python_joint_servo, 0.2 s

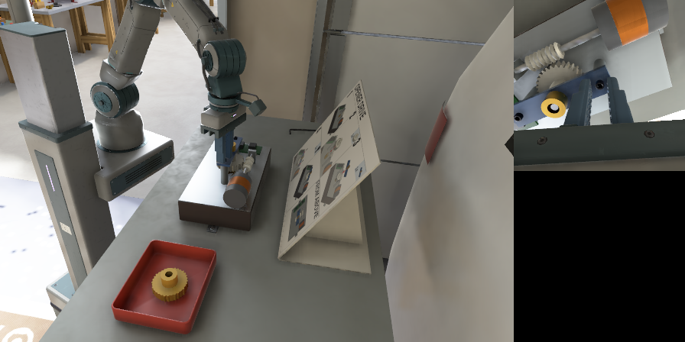R joints 80 25 -33 90 15 69 153, -52 -499 138, 0 1 -100, -100 0 0, 17. Torso joints 432. Base. Camera -649 -911 573, 73 40 -55, 50 -86 5
arm.servo_j([1.393, 0.443, -0.585, 1.579, 0.265, 1.207, 2.677])
arm.gripper.move(0.017)
torso.move(0.432)
base.move(0.000, 0.000, 0.000)

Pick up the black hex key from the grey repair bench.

arm.servo_j([1.381, 0.422, -0.578, 1.540, 0.245, 1.259, 2.636])
